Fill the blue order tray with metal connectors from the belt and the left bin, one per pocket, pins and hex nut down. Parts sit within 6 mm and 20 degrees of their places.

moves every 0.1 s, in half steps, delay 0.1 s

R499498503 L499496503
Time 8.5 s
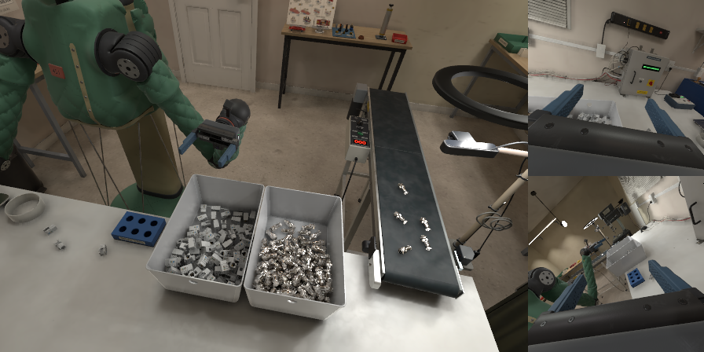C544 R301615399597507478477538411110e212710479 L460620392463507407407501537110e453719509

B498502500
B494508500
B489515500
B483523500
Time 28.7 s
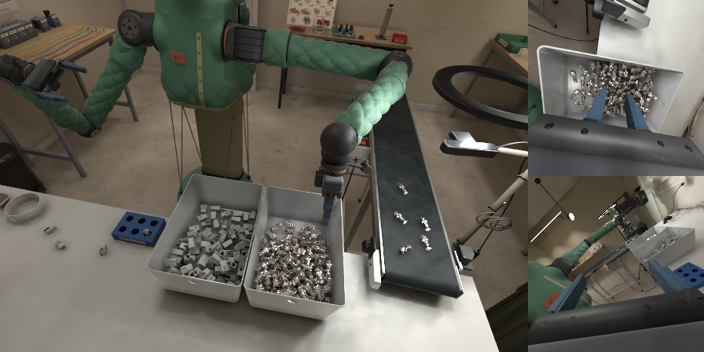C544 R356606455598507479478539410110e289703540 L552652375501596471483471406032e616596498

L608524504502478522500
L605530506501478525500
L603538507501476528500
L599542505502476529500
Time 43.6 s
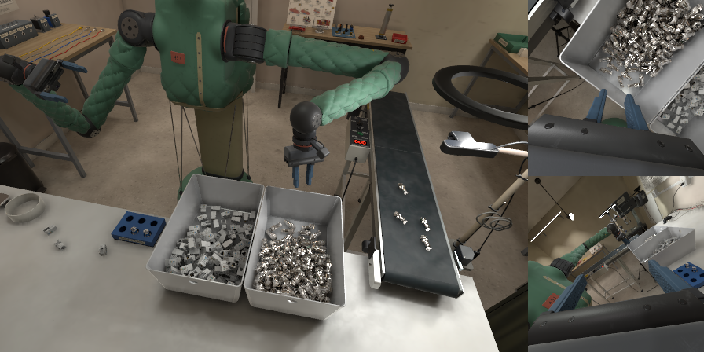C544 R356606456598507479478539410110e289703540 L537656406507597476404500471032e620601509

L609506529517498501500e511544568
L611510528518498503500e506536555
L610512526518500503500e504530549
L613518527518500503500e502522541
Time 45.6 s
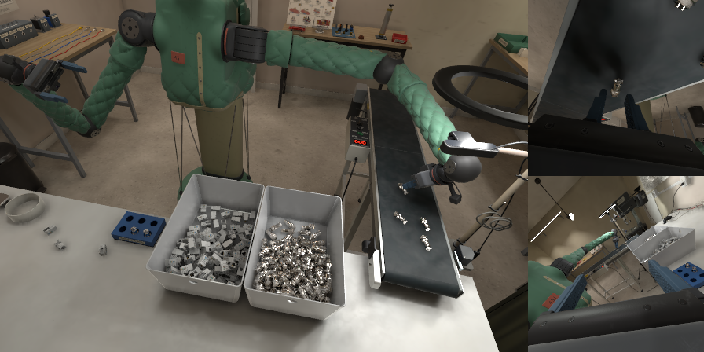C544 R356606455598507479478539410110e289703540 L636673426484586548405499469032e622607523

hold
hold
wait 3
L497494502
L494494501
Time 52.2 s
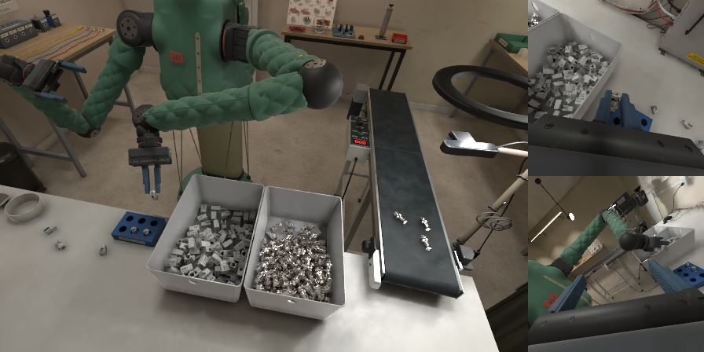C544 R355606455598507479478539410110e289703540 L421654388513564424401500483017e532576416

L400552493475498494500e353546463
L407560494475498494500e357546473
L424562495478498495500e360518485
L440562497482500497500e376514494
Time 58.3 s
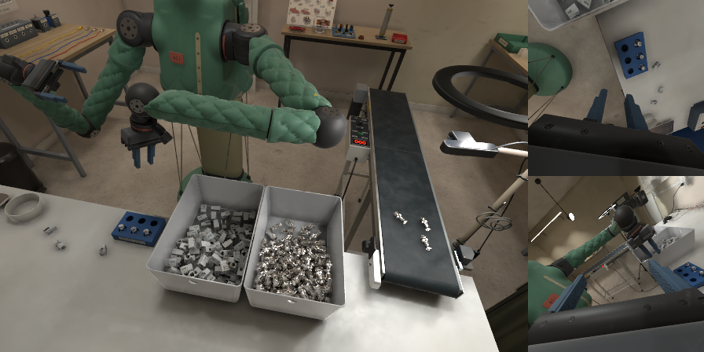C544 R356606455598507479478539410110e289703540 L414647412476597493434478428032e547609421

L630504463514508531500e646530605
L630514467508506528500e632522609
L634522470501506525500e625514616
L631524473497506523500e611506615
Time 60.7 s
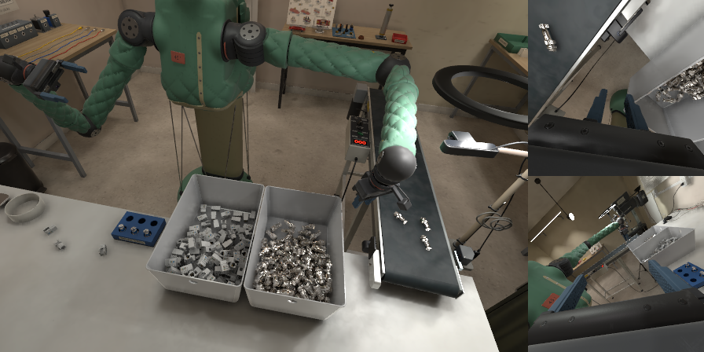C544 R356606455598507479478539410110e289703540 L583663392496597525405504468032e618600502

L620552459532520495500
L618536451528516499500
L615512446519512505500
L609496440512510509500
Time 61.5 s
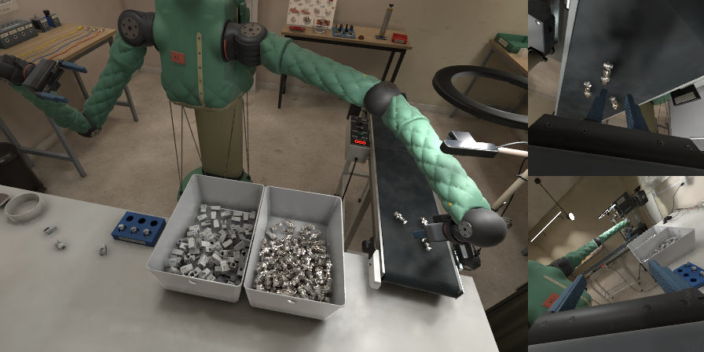C544 R356606455598507479478539410110e289703540 L627671372495587550401502486032e602611470

L530504479499502503500
L512510488
L502506496
hold
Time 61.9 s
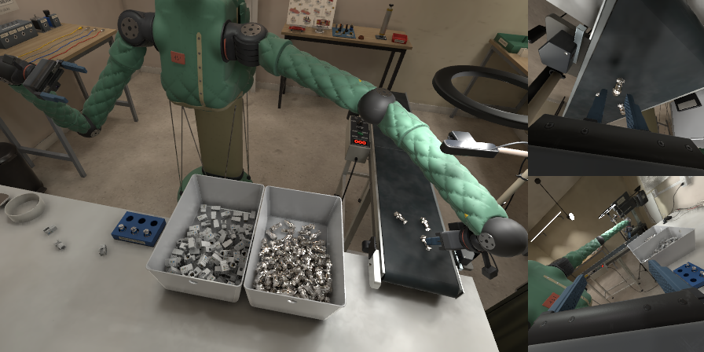C544 R356606455598507479478539410110e289703540 L633673368493586550401499486032e596612461

hold
hold
hold
L497496502
L493496504
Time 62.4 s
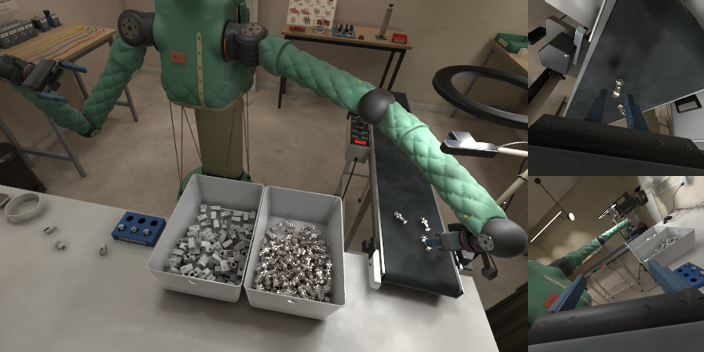C544 R356606455598507479478539410110e289703540 L633673368493587550401500487032e595613461

L493494504
hold
hold
hold
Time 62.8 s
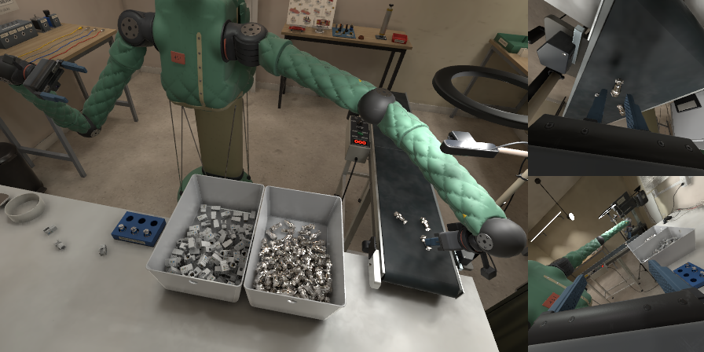C544 R356606455598507479478539410110e289703540 L633673368493587550401500487032e596613461

L495508503498502501500
L495520503
L495528503
L495528503
L498522504
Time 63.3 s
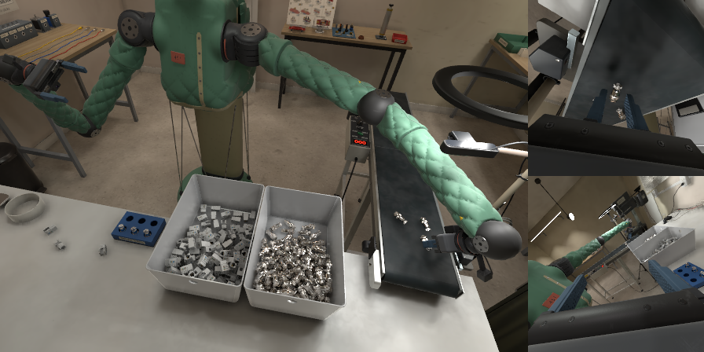C544 R356606455598507479478539410110e289703540 L632677368493587549401500488032e595614461

L498514504
L498504504
hold
hold
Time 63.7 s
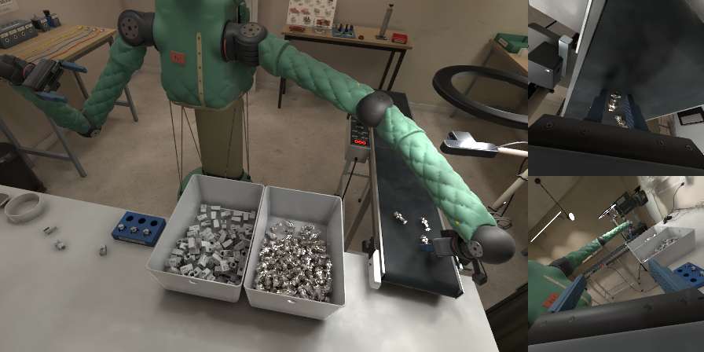C544 R356606455598507479478539410110e289703540 L632681368494587549401500488032e595615461

L498500504500500500468
hold
hold
hold
hold
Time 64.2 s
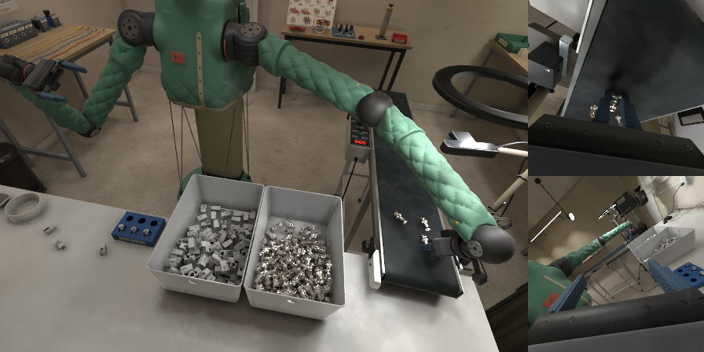C544 R356606455598507479478539410110e289703540 L632681368494587549401500488017e595615460

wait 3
L496486505500502500500
L493472507499502498500
L484462512499504494500
L469462519498508489500
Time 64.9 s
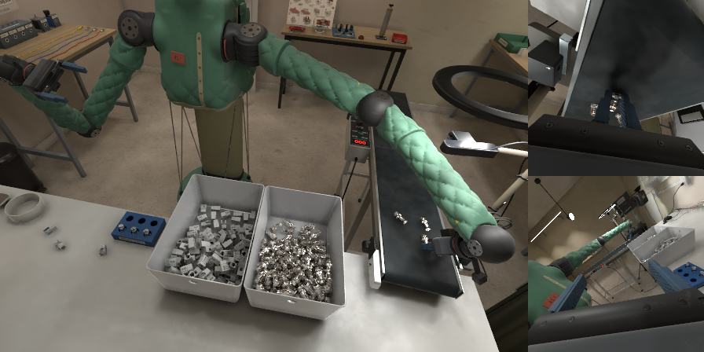C544 R356606455598507479478539410110e289703540 L632679368495587549401500489017e596615462

L450468526497514483500
L434478534495516480500
L418484539489516478500
L406486541485516479500
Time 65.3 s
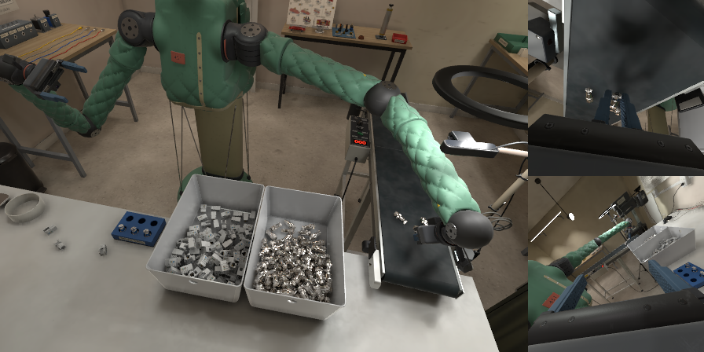C544 R356606456598507479478539410110e289703540 L623673373509588547401512497017e604611473

L400478540481512484500
L400466536479508492500
L399452531476502499500
L401446526473498502500
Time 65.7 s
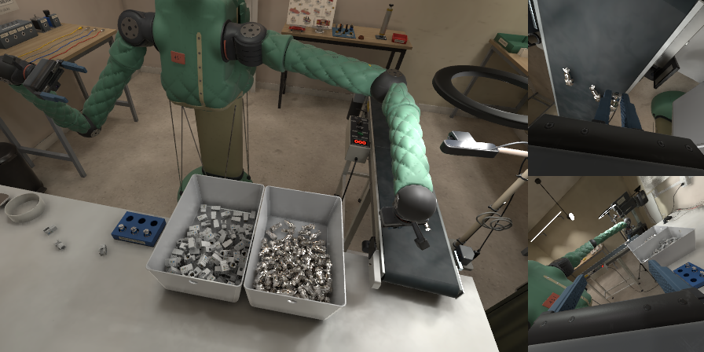C544 R356606455598507479478539410110e289703540 L603669381524591533403524504017e612606487

L399442522473496505500
L398440521472494508500
L398440518470492509500
L395442515470490509500
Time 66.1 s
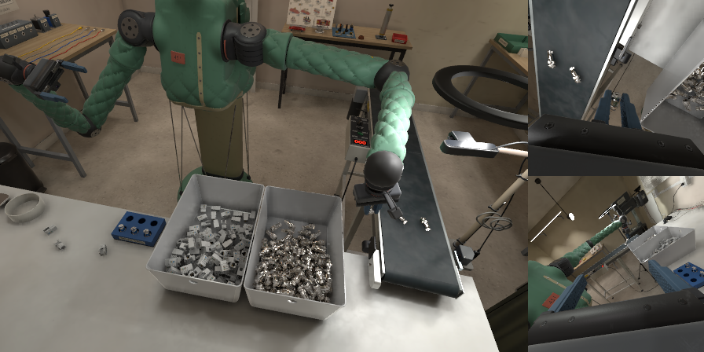C544 R356606455598507479478539410110e289703540 L583659385522596516403522498017e615602495

L391450513471490511500
L388460512473490510500
L387472511474490507500
L384482510475490506500
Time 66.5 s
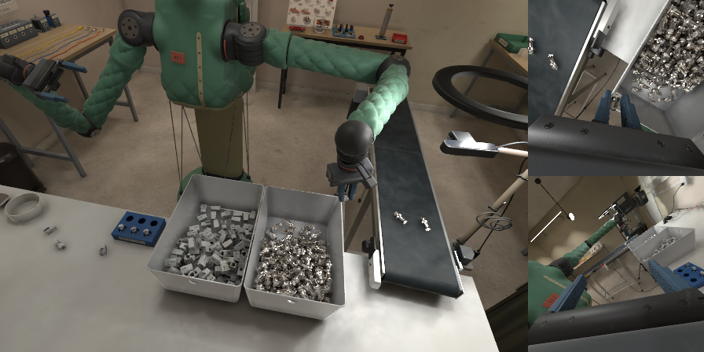C544 R356606455598507479478539410110e289703540 L562649388516599497402515487017e617600499

Re503500493 L383490508480490505500e486506462
L383496508482490504500
L379500506482492504500
L382506507482492504500
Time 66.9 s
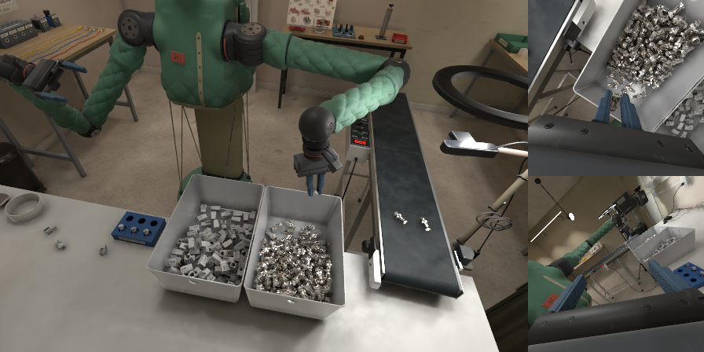C544 R356606455598507479478539410110e290703540 L538647389513598483403509478017e614601493

L383504504483494503500
L384504503483494503500
L383502504483494503500
L383500504483492503500e452524417
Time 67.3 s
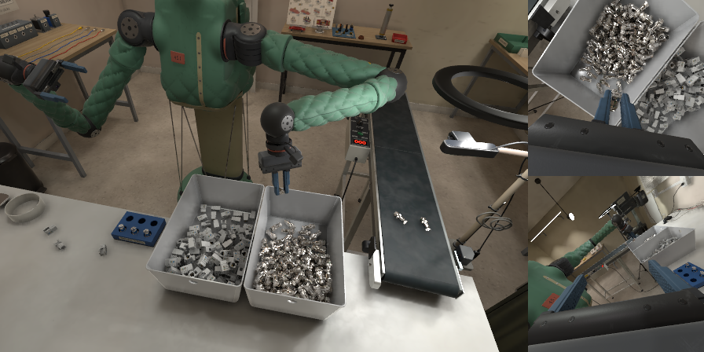C544 R356606455598507479478539410110e290703540 L514649390512595472404504473017e608605480

L387496506483492503500e446520416
L382494511480492503500
L387492515480490498500
L388486520479488496500
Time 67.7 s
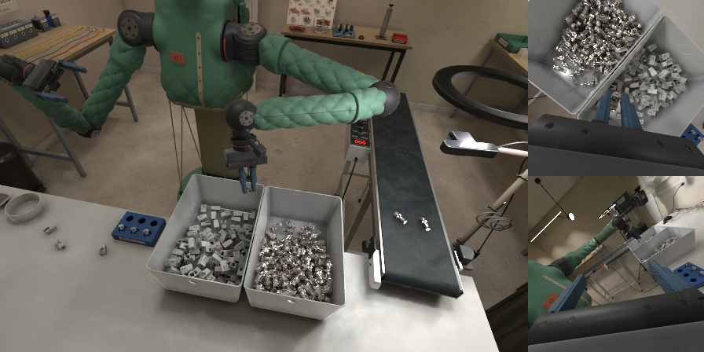C544 R356606455598507479478539410110e290704539 L491649391512591461406498467017e598610464

L389486526478486495500
L393486528475484494500e397522401
L391486532474484492500e385502397
L394488530475486490500e379466398
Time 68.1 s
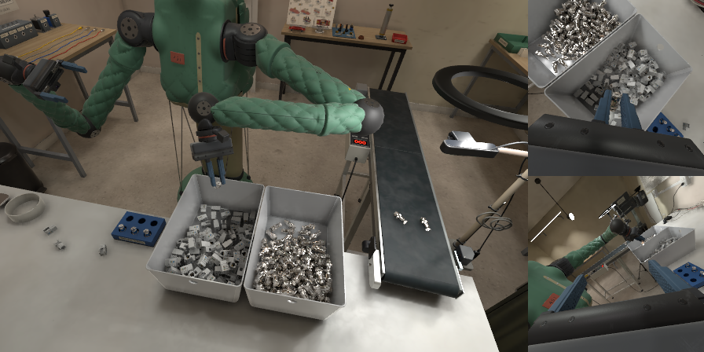C544 R356606455598507479478539410110e290703539 L468647395520583448409495458017e580615444

L397494528477488489500e375438403
L404500524476492487500e367420413
L403512517476494487500e358416418
L402524509474498485500e346414428
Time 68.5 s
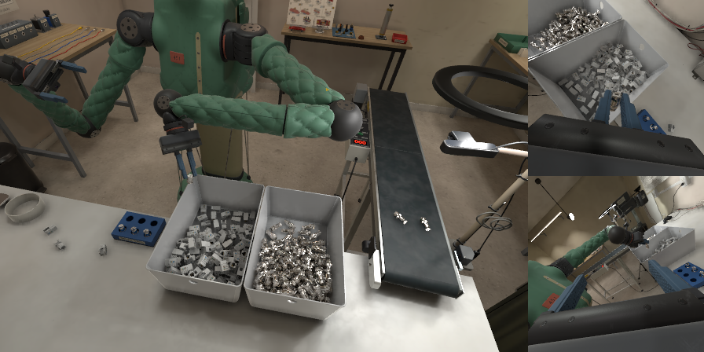C544 R356606455598507479478539410110e290703539 L447646400531571437413494451017e555604425

L402538497474502485500e339414439
L408552488476508484500e335410453
L420566481477512486500e342420468
L433572478481514488500e348430481
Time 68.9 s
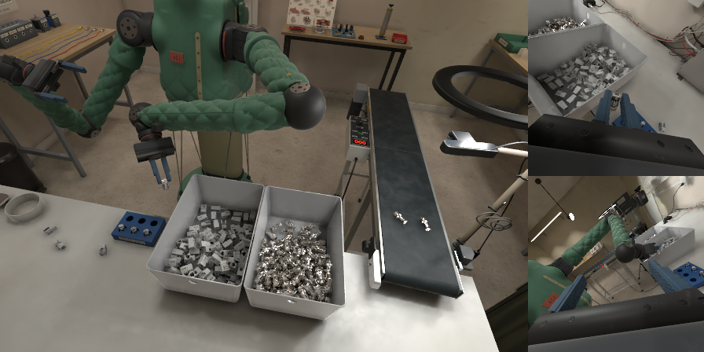C544 R355606455598507479478539410110e290703540 L427655399537554425412495453017e523586412

L450576479485514491500e373460489
L464572480489512493500e408500491
L480564486493508497500e444530492
L489554493497506499500
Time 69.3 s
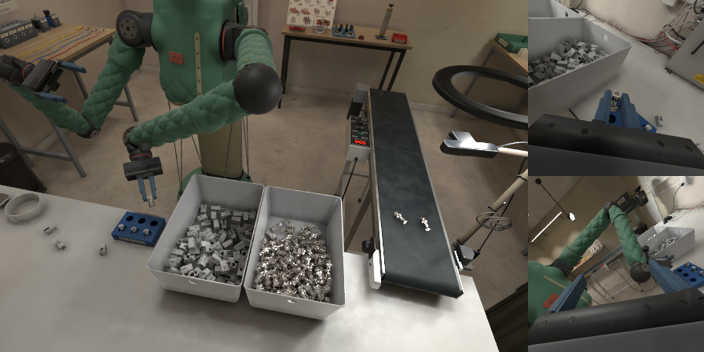C544 R355606456598507479478539410110e290703539 L415670394534541415408497462017e497577409

L497538499
L500522500
L501510502
hold
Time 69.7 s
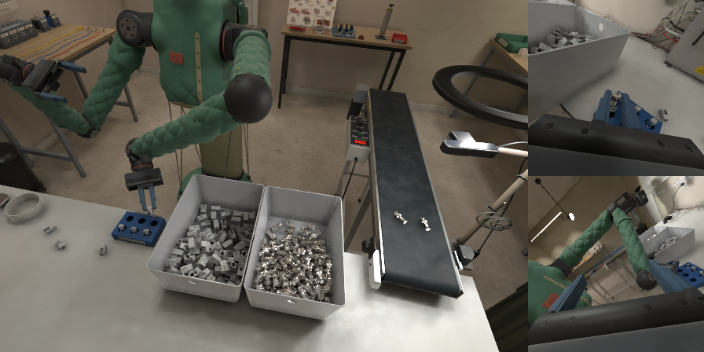C544 R356606455598507479478539410110e290703539 L414679393532540414407497464017e493582408

hold
hold
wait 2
L504498502
L506498501
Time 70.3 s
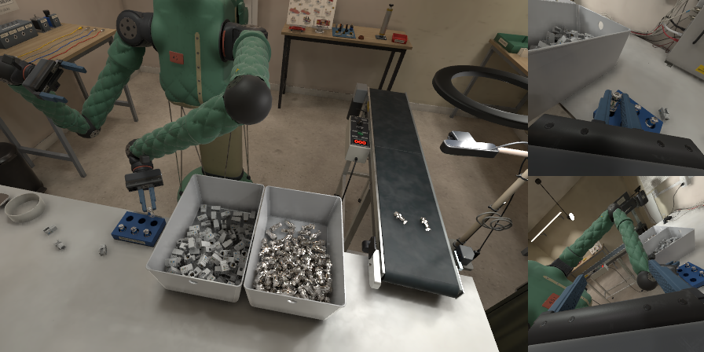C544 R355606456598507479478539410110e290703539 L414680393532540414407497464017e493583408

L506498501
hold
hold
L502508499497500499500
L502520496
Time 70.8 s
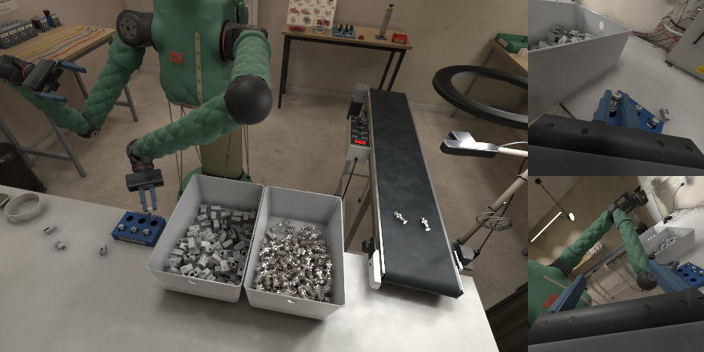C544 R355606456598507479478539410110e290703539 L414680393532540414407497464017e493583408

L502528496499498498500
L502524496
L502524499
L503522501e487516498
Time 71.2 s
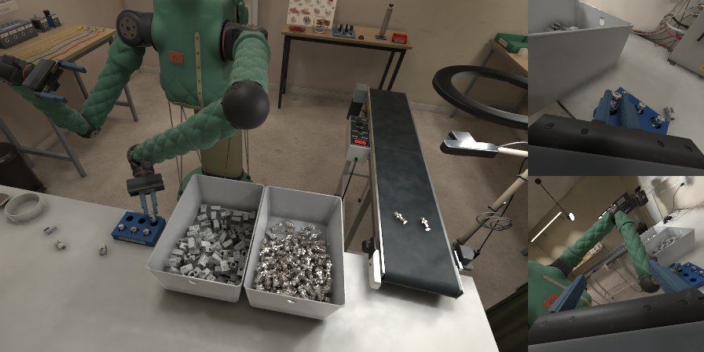C544 R355606455598507479478539410110e290703539 L414685392533539414407498463017e491587408

L501522502
L500520500
L501520502
L503514501
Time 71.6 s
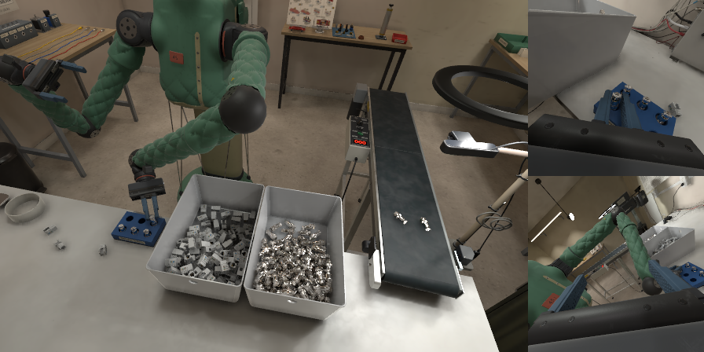C544 R355606456598507479478539410110e290703540 L414690392533539414407498463017e490590408

hold
hold
hold
L501498502500500500515
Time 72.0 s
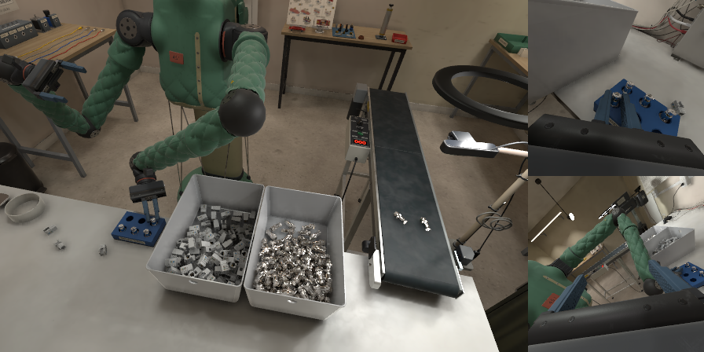C544 R355606456598507479478539410110e290703540 L414692392533539414407498464017e489592407

hold
hold
hold
L503490501
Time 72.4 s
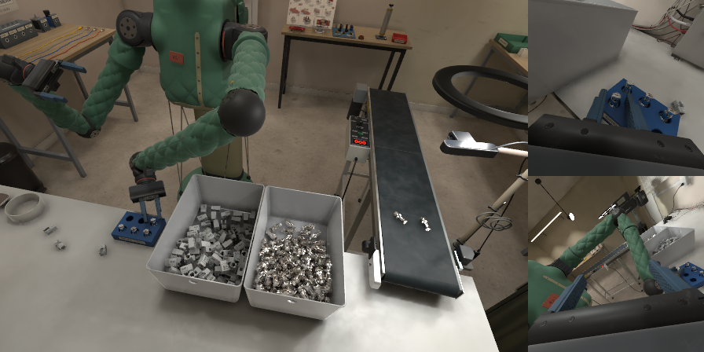C544 R355606456598507479478539410110e290703540 L414692392533539414407498464032e489592407

L504476502
L506454501501500502500
L508434502504502502500e528454504
L518416498509504504500e546438510
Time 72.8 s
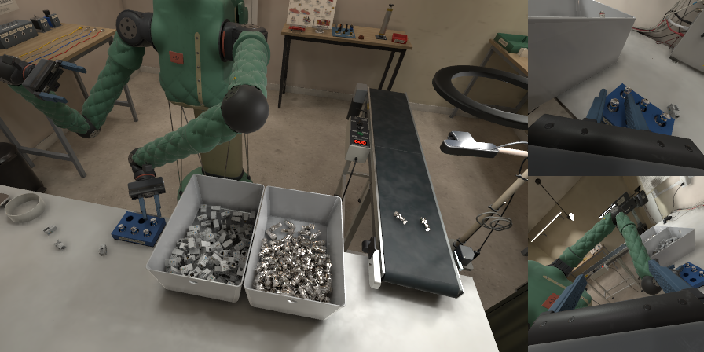C544 R355606455598507479478539410110e290703540 L414686392532540414407498464032e491589408

L529404501515504505500e572426514
L544394499519506507500e605422522
L557398498524506509500e625424531
L572412496528506511500e646440542
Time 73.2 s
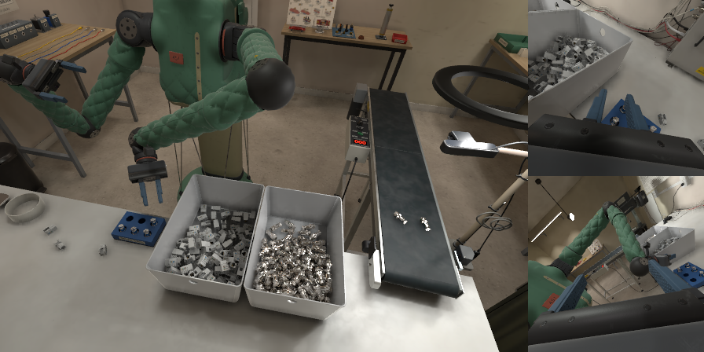C544 R355606456598507479478539410110e290703539 L421667392527550418406498467032e506573411

L584426495531506512500e653452554
L597442494530506510500e658470563
L606456493527504509500e655486569
L612476495524502509500e647504572
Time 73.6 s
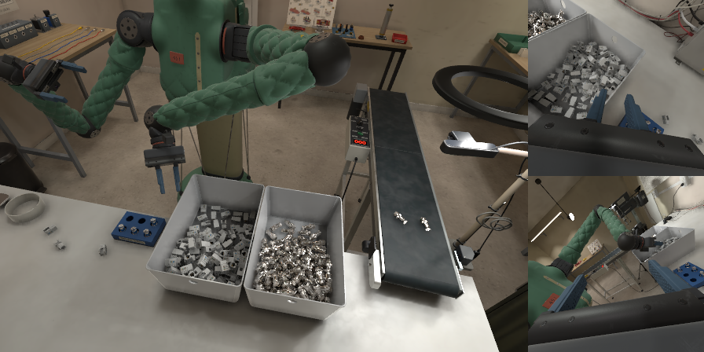C544 R355606456598507479478539410110e290703539 L438653390519568429404497471032e538562422

L616490494521500508500e638514575
L619500495519500507500e631526579
L619506495516498507500e620534581
L618512498516496507500
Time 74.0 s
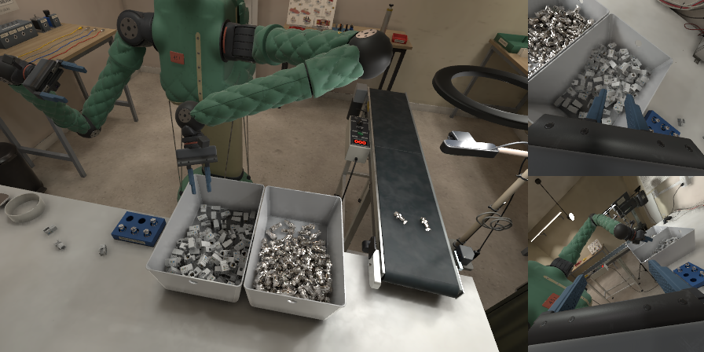C544 R356606456598507479478539410110e290703540 L462652389515579440404496471032e568564439

L615512500516494507500e608564584
L620510504518494506500e602570590
L618508505517494504500e588556589
L618506505517494504500e573542589
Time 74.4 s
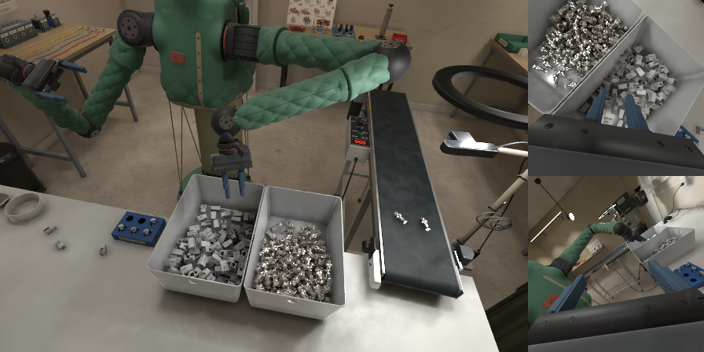C544 R356606455598507479478539410110e290703540 L487654389513586451406495467032e591575458

L616502506517492504500e566536589
L615496507518492506500e558538587
L615492507518492506500e551540584
L616490506515492505500e546542582
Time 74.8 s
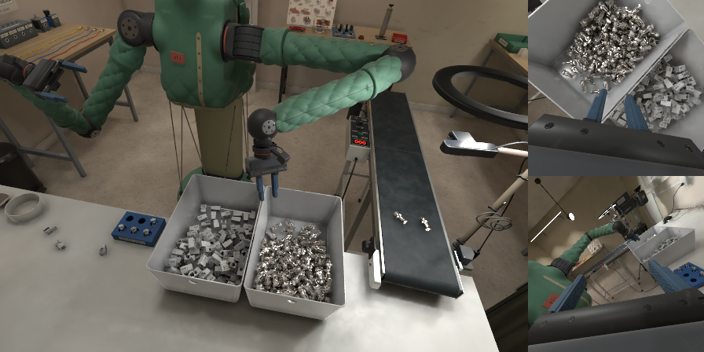C544 R356606455598507479478539410110e290704539 L511655390511592462408496462032e607585478

L618486505515492505500e538540577
L616484506515492505500e528534569
L615482504516492507500
L614484505516494507500
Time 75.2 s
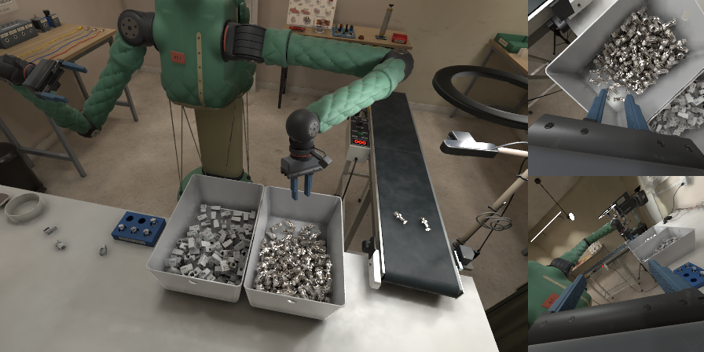C544 R356606455598507479478539410110e290703540 L535653391509596473410496457032e616594496

L617488508516494507500
L615496512517494508500
L615502516519496512500
L607516521520498514500
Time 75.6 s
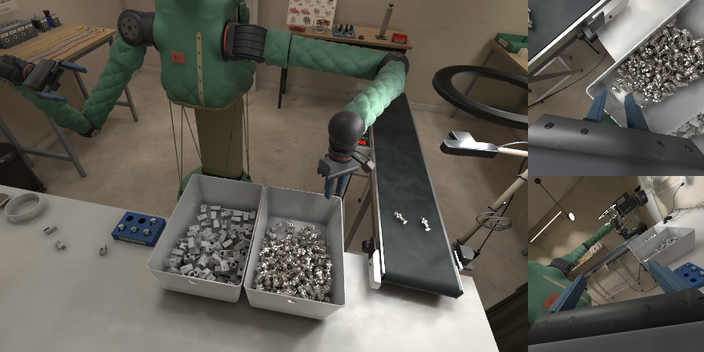C544 R356606455598507479478539410110e290703540 L559652392503599485412495453032e620601509

L603532531524498516500
L598546534527500517500e503518520
L593554532528502518500e501514509
L590550525528504518500
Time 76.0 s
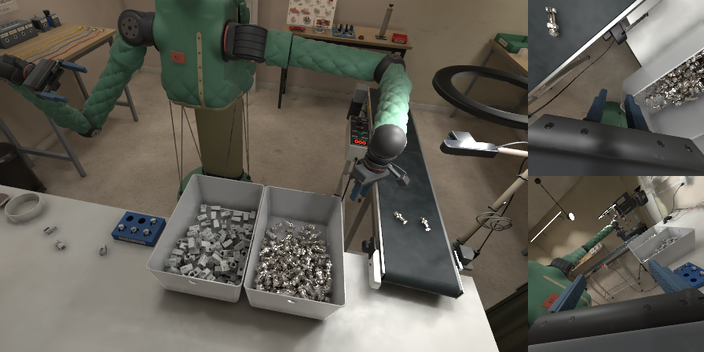C544 R356606456598507479478539410110e290703540 L580660398491600502413493452032e621606518

L593540513531504516500
L595524498531504512500
L599512486531504509500
L603504477530504507500
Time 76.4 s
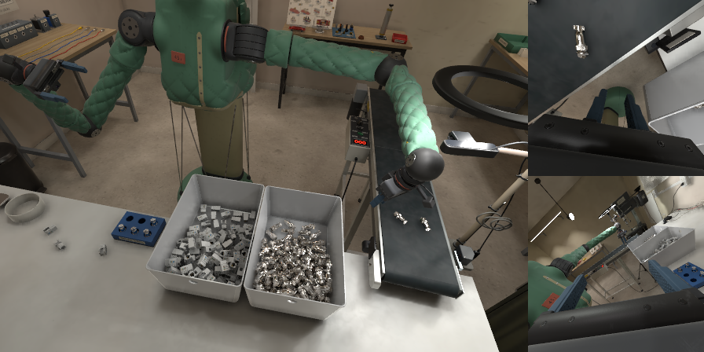C544 R356606455598507479478539410110e290703540 L600668399480595523412493452032e621605514

L591498472526502505500
L580500474523502503500
L560504480517502501500
L541510487512500500500
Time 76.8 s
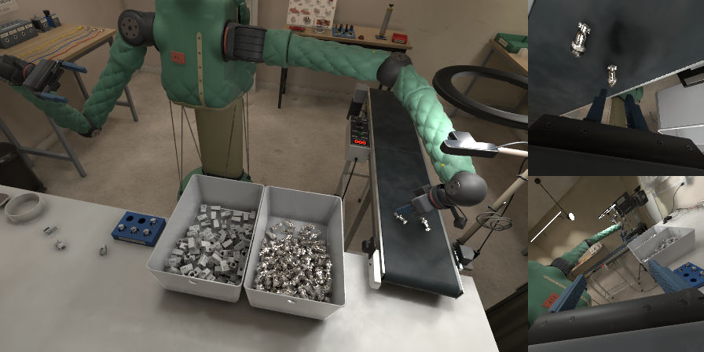C544 R356606455598507479478539410110e290703540 L618669394476588541412498453032e616597497

L522514494
L509510499
L501504502
hold
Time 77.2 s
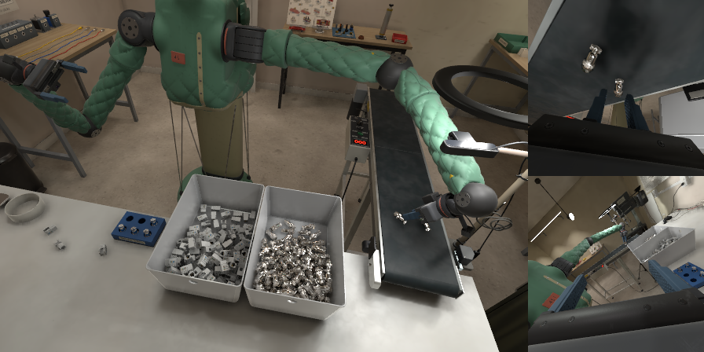C544 R356606455598507479478539410110e290703540 L623672392476587544412499453032e613595490

hold
hold
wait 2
L495494503
hold
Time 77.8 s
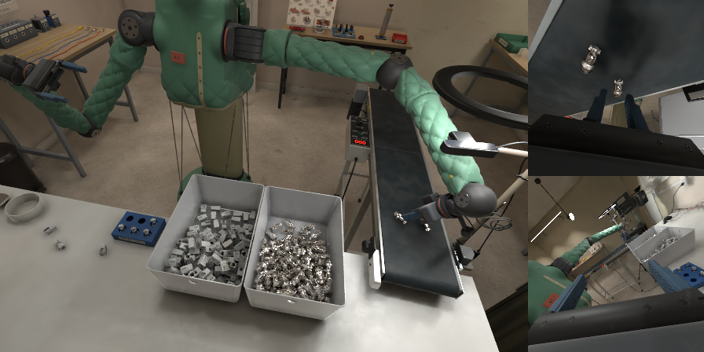C544 R356606455598507479478539410110e290703540 L623673392476587544412500453032e613595490

L495494503
hold
hold
L499506503502502499500
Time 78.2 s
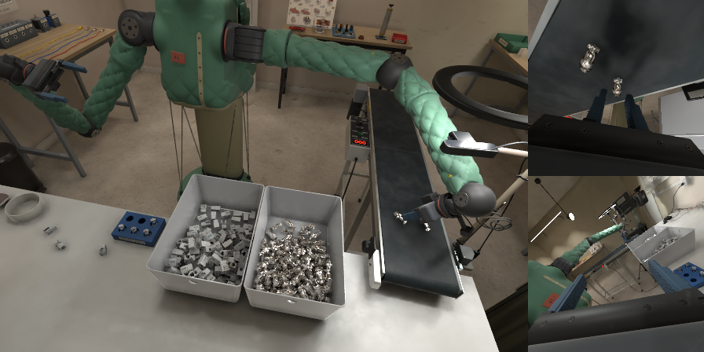C544 R356606455598507479478539410110e290703540 L622672392476587544412500453032e613595490

L501518502502504499500
L499528503
L499530503500502500500
L500524504
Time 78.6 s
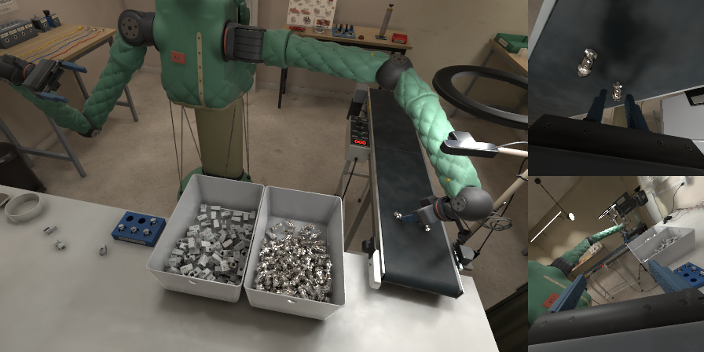C544 R356606455598507479478539410110e290703540 L622676392477586545411500454032e612596488

L499514503
L498506504
hold
L499496503
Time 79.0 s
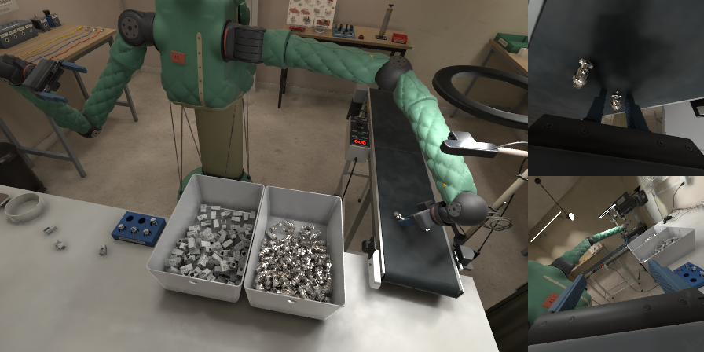C544 R356606455598507479478539410110e290703540 L622681392477586545411500455032e612596487

L499496503500500500468
hold
hold
L499494503
hold
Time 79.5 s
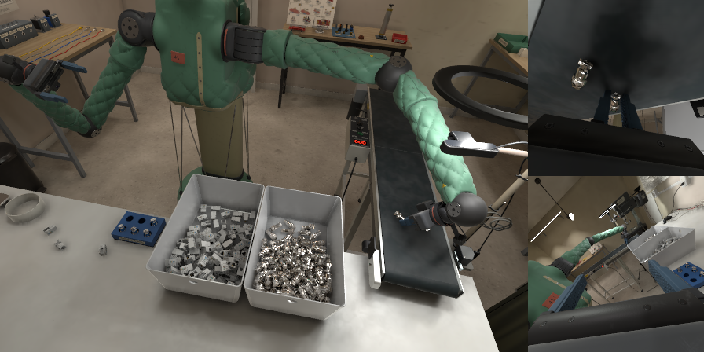C544 R356606455598507479478539410110e290703540 L622681392477586545411500455017e612596487

hold
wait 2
L495482503499500498500
L490468506
L474458511493504497500
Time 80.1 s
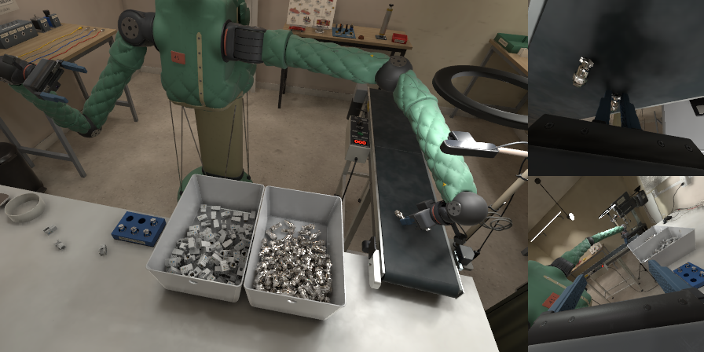C544 R356606455598507479478539410110e290703540 L622679392478587545411501455016e612596487

L459458518488508496500
L434462526481510493500
L417468532478512490500
L403474534472514489500
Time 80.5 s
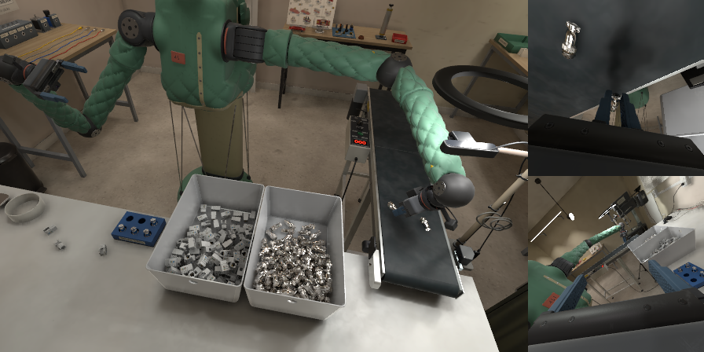C544 R356606456598507479478539410110e290704540 L612672396484592537408501460016e616598498

L398474532470514490500
L396468529470510490500
L398458525470508490500
L401444518470506490500
